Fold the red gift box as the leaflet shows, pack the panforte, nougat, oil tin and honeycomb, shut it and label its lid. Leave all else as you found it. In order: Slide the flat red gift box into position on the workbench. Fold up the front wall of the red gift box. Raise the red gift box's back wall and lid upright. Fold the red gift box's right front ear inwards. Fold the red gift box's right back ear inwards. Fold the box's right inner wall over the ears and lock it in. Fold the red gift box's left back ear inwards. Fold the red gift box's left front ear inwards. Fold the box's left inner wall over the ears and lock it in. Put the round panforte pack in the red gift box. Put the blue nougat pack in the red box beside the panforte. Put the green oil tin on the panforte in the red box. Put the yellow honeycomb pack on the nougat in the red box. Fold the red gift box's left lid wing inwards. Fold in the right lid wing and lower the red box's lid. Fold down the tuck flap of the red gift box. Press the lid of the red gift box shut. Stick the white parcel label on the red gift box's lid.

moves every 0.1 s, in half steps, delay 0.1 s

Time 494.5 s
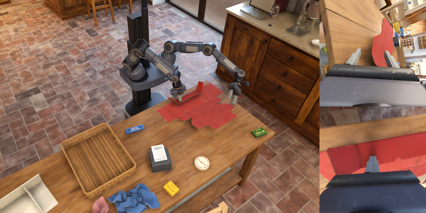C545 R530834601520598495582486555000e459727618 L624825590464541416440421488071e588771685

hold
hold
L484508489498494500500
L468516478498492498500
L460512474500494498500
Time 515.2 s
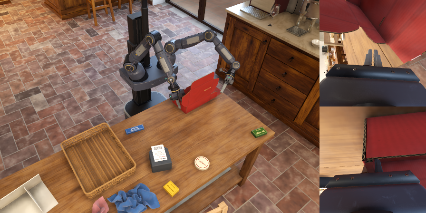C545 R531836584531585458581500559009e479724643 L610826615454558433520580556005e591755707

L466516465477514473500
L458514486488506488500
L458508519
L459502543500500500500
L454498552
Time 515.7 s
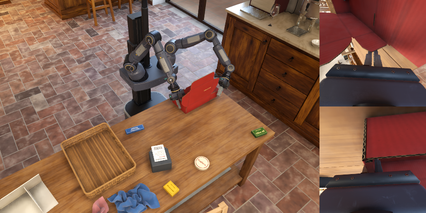C545 R531836584531585458581500559009e479724643 L603830612459554426546582534005e592756712

L445498545
R498500500 L434496534
L430496515
L429498497
L434498473
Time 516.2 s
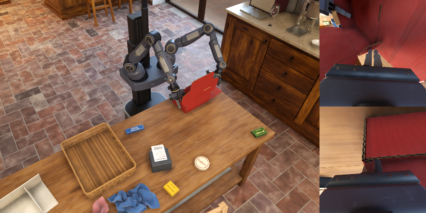C545 R531836584532585458580500560009e479724642 L588830622459554426546582534005e589748721

L445498457
L461496446
L478496445
L493494450
L501492460
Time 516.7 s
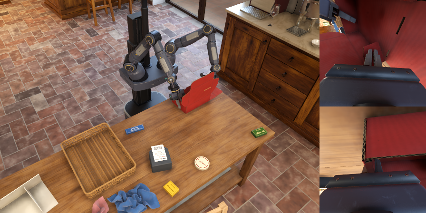C545 R531836584531585458581500559009e479724643 L576830611458554427546582534005e589749714

L502492476
hold
hold
hold
hold
L499494504
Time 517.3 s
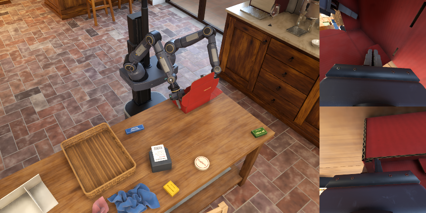C545 R531836584531585458581500559009e479724643 L576829605458554427546582534005e588749709

L497470528
L496444554502500498500
L499442569510502490500
L502454576522506480500
L498468585535510468500
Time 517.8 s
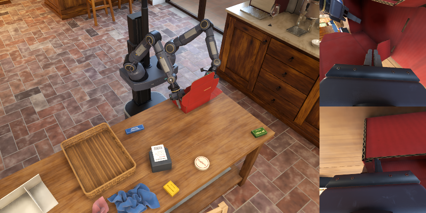C545 R531836584531585458581500559009e479724643 L576819617461560430550578538005e582739717

L491478592542510461500
L464488583545508458500
L436496571547506458500
L414510559544506459500
L410524548540504461500
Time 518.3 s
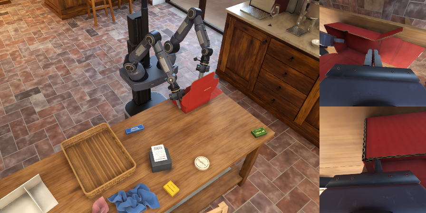C545 R531836584531585458581500559009e479724643 L567815638484591462575536556005e558717721

L430546538527502466500
L462566529513500474500
L478578528506498479500
L488578530504498480500
L516552536500500492500e505508472
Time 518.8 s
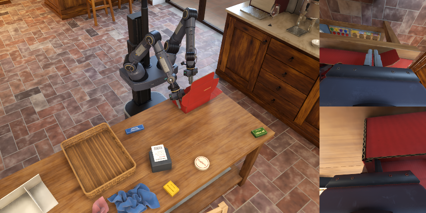C545 R531836584531585458581500559009e479724643 L554832647510597479580505559005e548714711

L546524539495500503500
L572506528492500509500
L578498507492500511500
L571494481493500515500
L558494462496502522500
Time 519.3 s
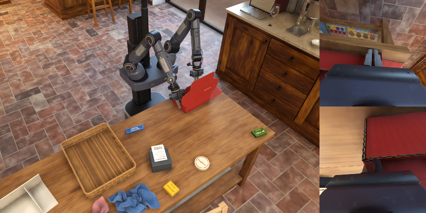C545 R531836584531585458581500559009e479724643 L569837653505596474580512559005e556717714

L544494449499504528500
L528494438500504533500
L507494430502506531500
L487494430506506523495
L465496436507506516500
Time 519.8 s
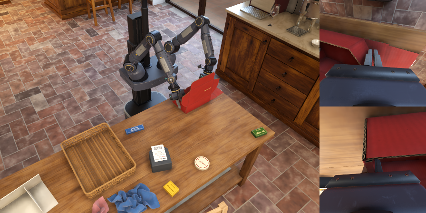C545 R531836584530585457581500558009e479724643 L577836637478594475576532556005e572729711

L451498446507504507500
L445498465
L443500481
L446500496
L453500503
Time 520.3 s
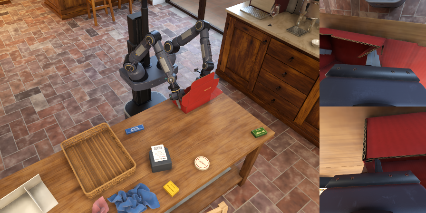C545 R531836584531585458581500559009e479724643 L564835627473594480576534556000e572732700

L455500512
L460502517
L473502513
L493496505
L520474494
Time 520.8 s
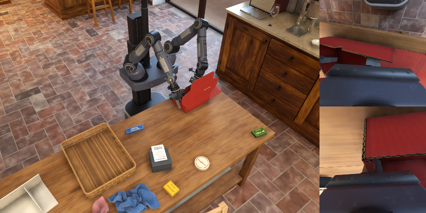C545 R531836585531585458579500561009e479724642 L555836629473594479576534556000e569729700

L541448485
L551428491
L550420505500500502500
L564426526495500507500
L581450546489500514500
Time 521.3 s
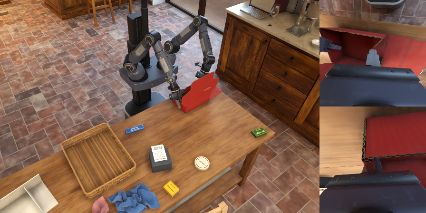C545 R531836584531585458580500560009e479724642 L567820628472594479575535555000e568726706

L594482550483500523500e543528553
L601508549480500529500e561550544
L603524546478500528500
L600528543479500527500
L588534541483500523500
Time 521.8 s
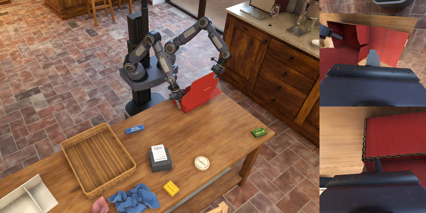C545 R531836584531585458580500560009e479724642 L594819641452580464564560547000e579735719

L578542539486500518500
L564552537492500511500
L547556533
L525538521
hold
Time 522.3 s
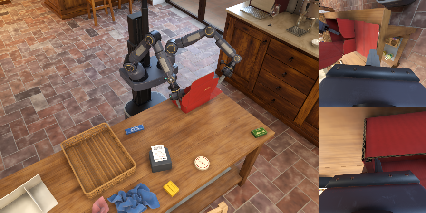C545 R531836584531585458580500560009e479724642 L611831650443570458557571541000e592754721

L498498500
hold
hold
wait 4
R498500498504500491500 L493512497
R496500497509500485500 L487526493
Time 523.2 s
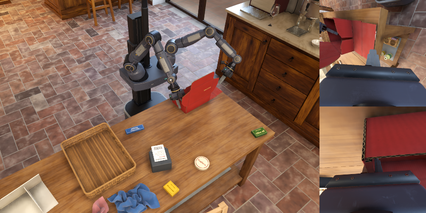C545 R531836584531585458580500559009e479724643 L612832651443571458557571542000e592755721

R496500497507500487500 L480526488
R498500500501500494500 L477514483
R498500500 L473504483
L473496483
L475486483
